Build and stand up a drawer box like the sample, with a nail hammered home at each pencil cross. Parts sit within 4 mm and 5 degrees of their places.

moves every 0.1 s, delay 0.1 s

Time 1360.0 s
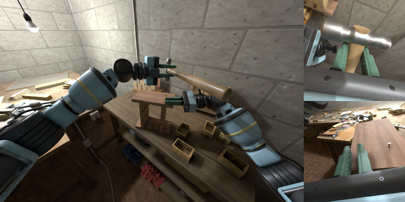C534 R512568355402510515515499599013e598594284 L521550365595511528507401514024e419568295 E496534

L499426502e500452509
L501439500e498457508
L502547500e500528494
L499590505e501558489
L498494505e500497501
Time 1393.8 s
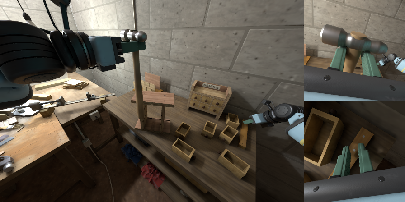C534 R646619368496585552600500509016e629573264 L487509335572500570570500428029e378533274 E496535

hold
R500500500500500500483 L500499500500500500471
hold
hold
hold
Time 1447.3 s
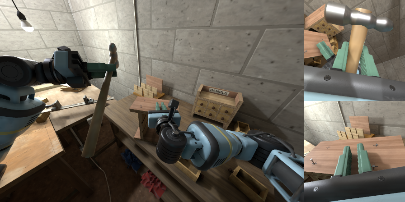C534 R505568348493511599600502507013e585577299 L467526333593507536531430436023e383577273 E496535

L490492501515489500500
L490491501515489500500
L491492500515489501500
L490492500515489501500
L490491500515489501500
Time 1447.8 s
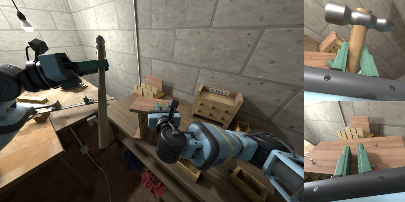C534 R505568348493511599600502507013e585577299 L462521333583495556546451426023e378580266 E496535

L490491500515489501500
L490491500515489500500
L490492500515489500500
L490492500515489501500
L490491500515489501500
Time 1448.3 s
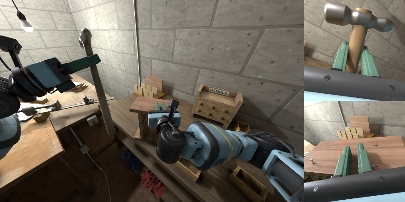C534 R505568348493511599600502507013e585577299 L456517332570479568563473427023e377584262 E496535

L490490499515489501500
L490491499515489501500
L490492499514489500500
L491492499513490500500
L492493499511492500500
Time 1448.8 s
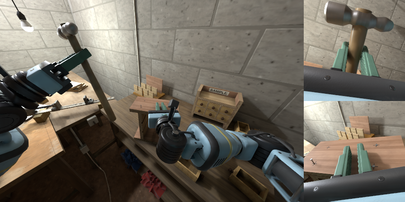C534 R505568348493511599600502507013e585577299 L450512331556460572577493436023e381593260 E496535

L494495500508494500500e503506498
L496496500506495501500e501502498
Le500500499
hold
hold
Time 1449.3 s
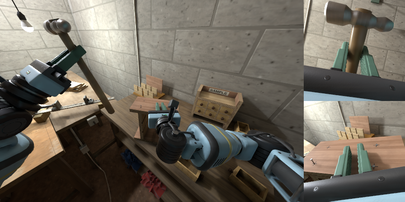C534 R505568348493511599600502507013e585577299 L448510330552454572581500442023e382595259 E496535

hold
hold
hold
L500500503
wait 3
L501499502500500500510
L501499502500500500505
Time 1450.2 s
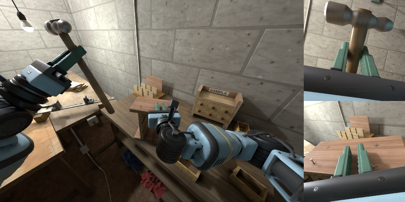C534 R505568348493511599600502507013e585577299 L448510330552454572581500442024e382594259 E496535

L501501502500500500500
L500499501
hold
hold
L501500502499500501500
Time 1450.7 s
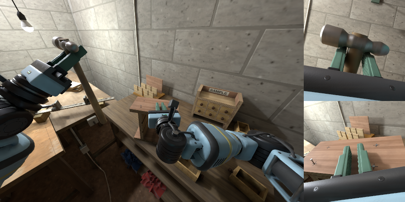C534 R505568348493511599600502507013e585577299 L448510330552454572581500442028e382595259 E496535

L501501502494500505500
L502503503489500508500
L502504503487500509500
L501504503487500510500
L501504502487500510500
